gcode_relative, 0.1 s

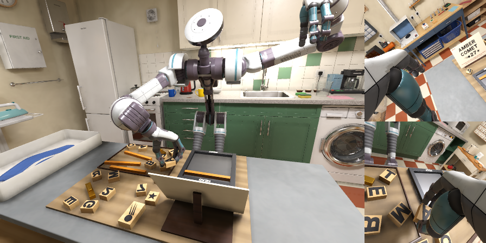R 699 -47 905, -2 2 -100, -72 70 3, 40, tips 21 29 153, 30 89 154, 6 89 154. L 535 450 1347, 0 0 -100, -100 0 0, 119, tips 21 14 152, 30 -130 154, 6 -130 154. Base. Camera 1287 230 1288, -90 -31 -32, -31 95 -5

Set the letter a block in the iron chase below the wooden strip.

T1 G91 G1 X-10.1 Y13.4 Z-0.2 A-0.1 B0.0 C6.0 S25.0
